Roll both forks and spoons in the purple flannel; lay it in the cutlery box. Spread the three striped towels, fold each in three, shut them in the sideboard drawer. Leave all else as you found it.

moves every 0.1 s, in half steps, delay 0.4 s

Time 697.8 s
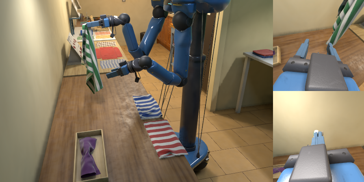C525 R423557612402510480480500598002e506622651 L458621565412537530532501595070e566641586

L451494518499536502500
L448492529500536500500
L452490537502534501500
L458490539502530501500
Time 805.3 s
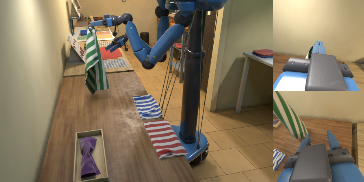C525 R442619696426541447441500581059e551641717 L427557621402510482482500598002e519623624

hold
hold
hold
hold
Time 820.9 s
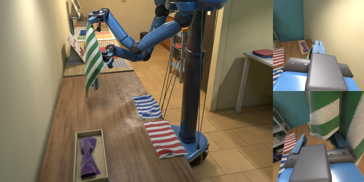C525 R443616591481517403402500519089e516630692 L430551599471511405404500529002e501601636

R500498500500498500500
R499498502500496500500
R496500502500492500500
R494500501500488500500
R494496501500486500500
R496496502500484500500
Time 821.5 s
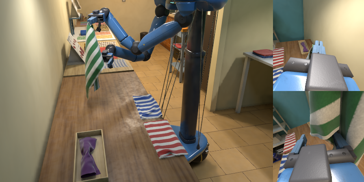C525 R442616591482517403402500518089e515629692 L430551599471511405404500529002e501601636

R498496503500484500500
R498492503500486500500
R500488503500490500500
R500480503500494500500
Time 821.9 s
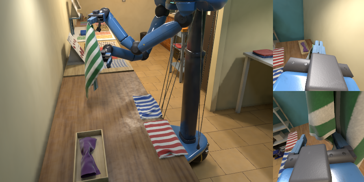C525 R441615591492517402400500509089e510627691 L430551599471511405404500529002e501601636

R499478502
R500474500502498501500
R502474501
R503476500
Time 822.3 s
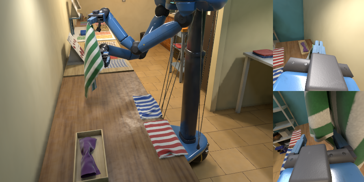C525 R441613592501517401400500499089e506624690 L430551598471511405404500529002e501601636

R504480501
R504480501
R503486500
R503492500
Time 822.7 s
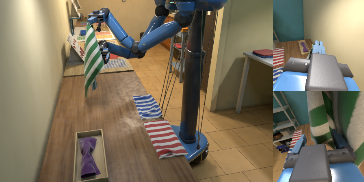C525 R441608592502517402400499498089e505623689 L430551598471511405404500529002e501601636

hold
R500498500
hold
hold
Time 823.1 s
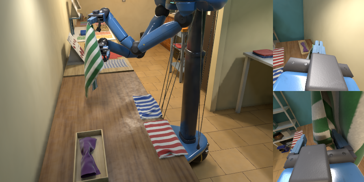C525 R441605592502518402400500498089e504622689 L430551599471511405404500529002e501601636

hold
hold
hold
hold
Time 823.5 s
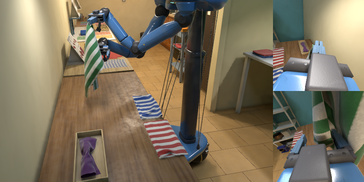C525 R441604592502518402400500498089e504622689 L430551598471511405404500529002e501601636

hold
R503500502500498500500
R508502503500496500500
R511504506500494500500
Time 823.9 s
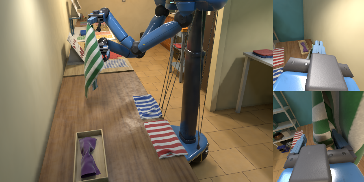C525 R441604592502518402400500498089e504622689 L430551598471511405404500529002e501601636

R516504509500492500500
R518502513498492499500
R516500515500492500500
R517500518500492500500
R514500521500492500500
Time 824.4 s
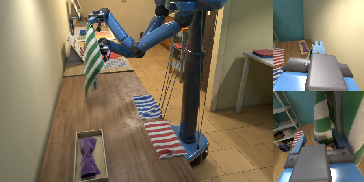C525 R443605593505518402400500495089e504623689 L430551598471511405404500529002e501601636

R514500521500492500500
R514498521500492500500
R514500521500494500500
R514500518500494500500
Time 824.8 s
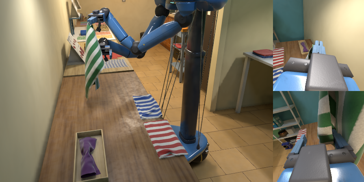C525 R446605596511517402401500489089e505624691 L430551598471511405404500529002e501601636

R512500517
R511498516500496500500
R509498512
R505500506500498500500
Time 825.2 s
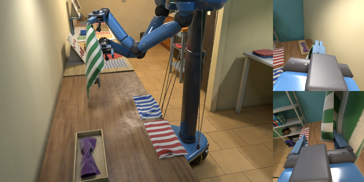C525 R449605601516517403401500484089e506625693 L430551599471511405404500529002e501601636

hold
hold
hold
hold
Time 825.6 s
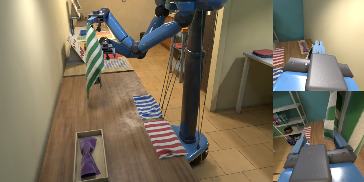C525 R452605604519517403402500481089e507626694 L430551599471511405404500529002e501601636

hold
hold
hold
hold
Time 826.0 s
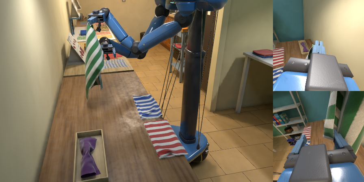C525 R452605604519517403402500481089e507626695 L430551598471511405404500529002e501601636

hold
hold
hold
hold
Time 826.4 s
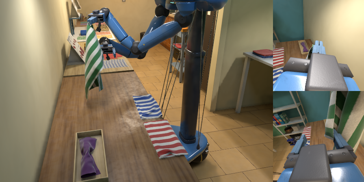C525 R452605604519517403402500481089e507626695 L430551599471511405404500529002e501601636

hold
hold
hold
hold
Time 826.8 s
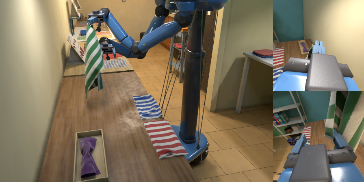C525 R452605604519517403402500481089e507626695 L430551599471511405404500529002e501601636

hold
hold
hold
hold
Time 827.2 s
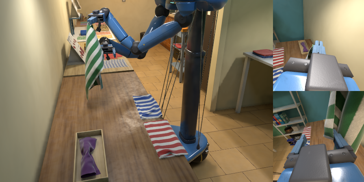C525 R452605604519517403402500481089e507626695 L430551599471511405404500529002e501601636

hold
hold
hold
hold
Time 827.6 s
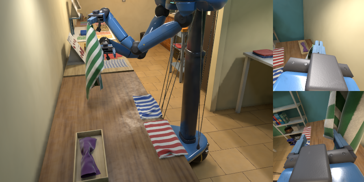C525 R452605604519517403402500481089e507626695 L430551599471511405404500529002e501601636

hold
hold
hold
hold
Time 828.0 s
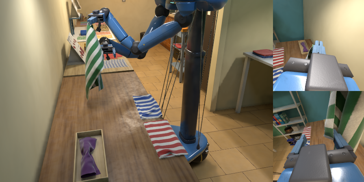C525 R452605604519517403402500481089e507626695 L430551599471511405404500529002e501601636

hold
hold
hold
hold
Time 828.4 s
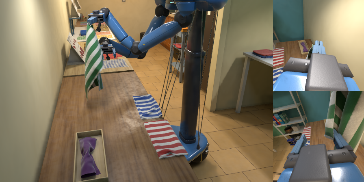C525 R452605604519517403402500481089e507626695 L430551599471511405404500529002e501601636

hold
hold
R500498500500500500460
R498498499500500500460
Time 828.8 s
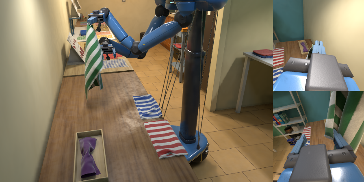C525 R452605604519517403402500481089e507626695 L430551599471511405404500529002e501601636

R494498498500500500460
R491498496
R488498496
R488498496500500500460
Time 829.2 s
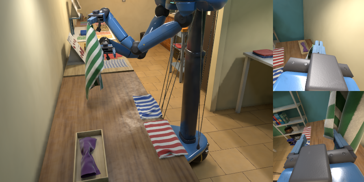C525 R452605604519517403402500481089e506626694 L430551599471511405404500529002e501601636

R490498497500500500460
R490498497500500500460
R488496496500500500465
R488496496
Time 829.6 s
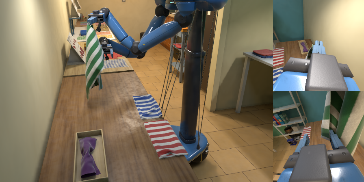C525 R450605604519517403402500481056e504624694 L430551598471511405404500529002e501601636

R490498497
R491498496
R492498497
hold
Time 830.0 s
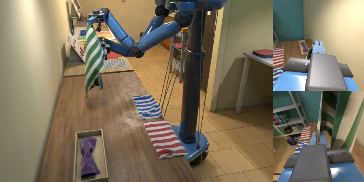C525 R447604603519517403402500480006e503623693 L430551599471511405404500529002e501601636

hold
hold
R500500500
hold
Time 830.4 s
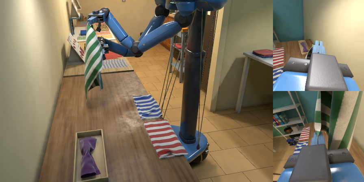C525 R445604602519517403402500480005e501621692 L430551598471511405404500529002e501601636

hold
hold
hold
hold
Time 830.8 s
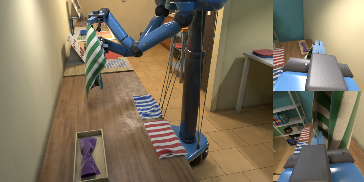C525 R445604602519517403402500480005e501621692 L430551599471511405404500529002e501601636

hold
hold
hold
hold
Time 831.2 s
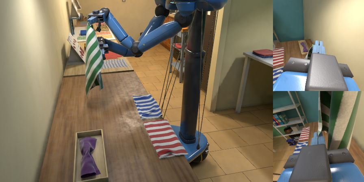C525 R445604602519517403402500481005e501621692 L430551598471511405404500529002e501601636

hold
hold
hold
hold
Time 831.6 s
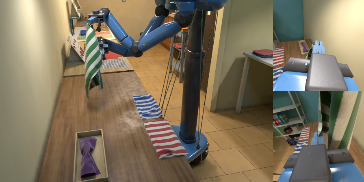C525 R445604602519517403402500481005e501621692 L430551599471511405404500529002e501601636

hold
hold
hold
hold
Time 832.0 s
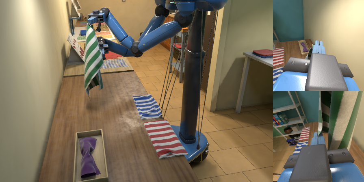C525 R445604602519517403402500481005e501621692 L430551599471511405404500529002e501601636

hold
hold
hold
hold
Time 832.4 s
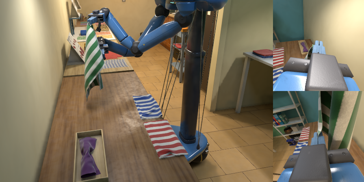C525 R445604602519517403402500481005e501621692 L430551598471511405404500529002e501601636

hold
hold
hold
hold
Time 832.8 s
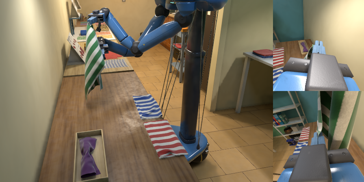C525 R445604602519517403402500481005e501621692 L430551598471511405404500529002e501601636

hold
hold
hold
hold
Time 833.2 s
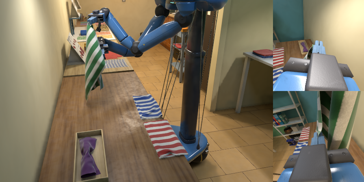C525 R445604602519517403402500481005e501621692 L430551598471511405404500529002e501601636

hold
hold
hold
hold
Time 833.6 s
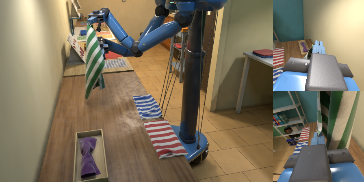C525 R445604602519517403402500481005e501621692 L430551598471511405404500529002e501601636

hold
hold
hold
hold
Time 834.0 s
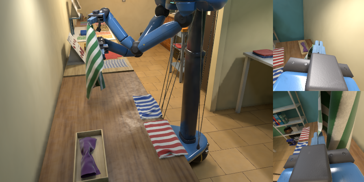C525 R445604602519517403402500481005e501621692 L430551599471511405404500529002e501601636

hold
hold
hold
hold
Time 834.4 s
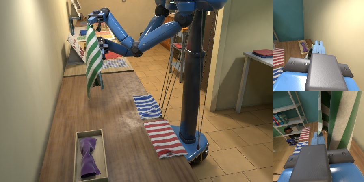C525 R445604602519517403402500481005e501621692 L430551599471511405404500529002e501601636

hold
hold
hold
hold
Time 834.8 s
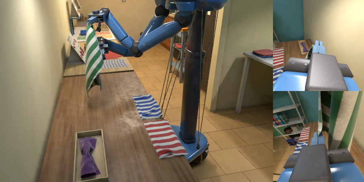C525 R445604602519517403402500481005e501621692 L430551599471511405404500529002e501601636

hold
hold
hold
hold
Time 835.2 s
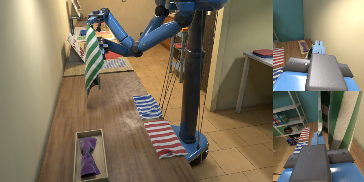C525 R445604602519517403402500481005e501621692 L430551599471511405404500529002e501601636

hold
hold
hold
L501500498
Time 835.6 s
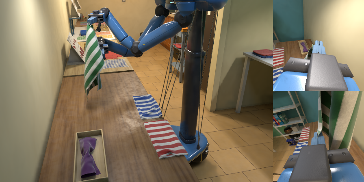C525 R445604602519517403402500481005e501621692 L430551599471511405404500529002e501601636

Re502494501 Le504500498
Re503488502 Le507496498
Re506484502 L502500501e510492497
R502502501e506482502 Le510492497
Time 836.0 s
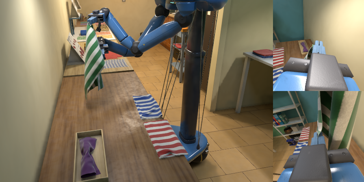C525 R445604602519517403402500481005e501621692 L430551599471511405404500529002e501601636

Re508478503 Le512490497
Re508474503 Le514486495
Re508470503 Le514484495
Re508468503 Le516484495
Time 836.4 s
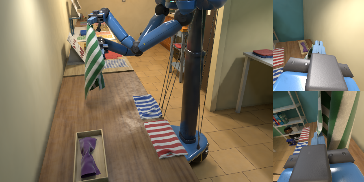C525 R445604602519517403402500481005e502619693 L430551598471511405404500529002e502600635

Re508466503 Le516482495
Re506464502 Le516480495
Re506464502 Le516478495
Re504464501 Le516478495
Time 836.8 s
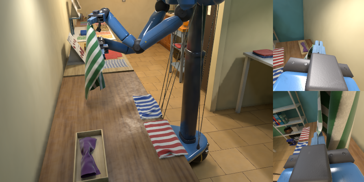C525 R445604602519517403402500480005e503614693 L430551598471511405404500529002e505597635

Re504462501 Le516478495
Re503462502 Le516476495
Re502460501 Le516476495
Re502460501 Le514476495
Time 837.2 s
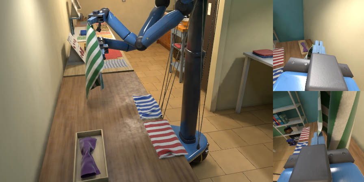C525 R445604602519517403402500480005e504606694 L430551598471511405404500529002e508592633

Re500466500 Le512478497
Re500470500 Le510482497
R500498500e498474499 L500498500e510484497
Re498480499 Le507486498
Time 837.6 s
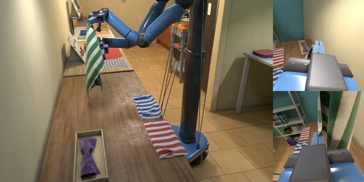C525 R445604602519517403402500480005e505597694 L430551598471510405404500529002e512587632

hold
Re500490500 Le503494500
hold
hold
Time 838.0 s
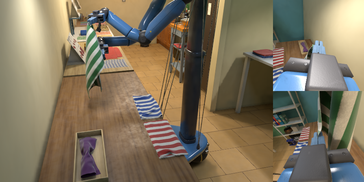C525 R445604602519517403402500480005e505590694 L430551598471511405404500529002e514582631

hold
hold
hold
hold
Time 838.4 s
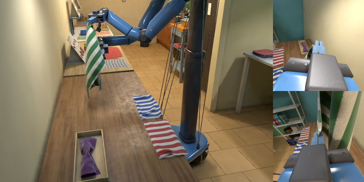C525 R445604602519517403402500481005e505588694 L430551598471511405404500529002e515580631

hold
hold
hold
hold
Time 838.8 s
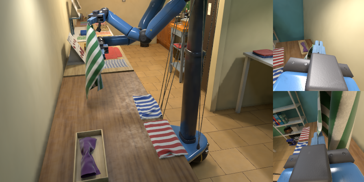C525 R445604602519517403402500481005e505588694 L430551598471511405404500529002e515581631

hold
hold
hold
hold
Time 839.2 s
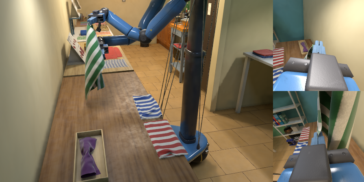C525 R445604602519517403402500481005e505588694 L430551598471511405404500529002e515581631

hold
hold
hold
hold
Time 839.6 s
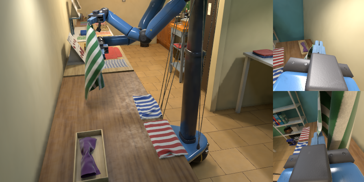C525 R445604602519517403402500481005e505588694 L430551598471511405404500529002e515581631

hold
hold
hold
hold
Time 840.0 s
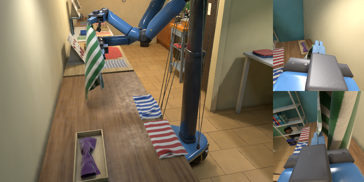C525 R445604602519517403402500481005e505588694 L430551598471511405404500529002e515581631

hold
hold
hold
hold
